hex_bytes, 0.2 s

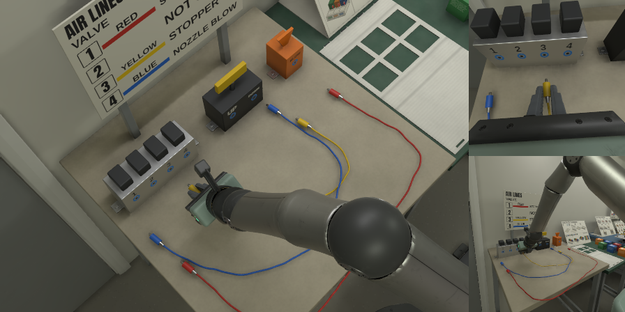R -156 1130 476, -49 73 48, 70 0 71, 12. Base. Camera 2026, -6 89 44, 100 7 0

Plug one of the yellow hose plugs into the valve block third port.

8C97E38C37DF7F6829FFF800800800
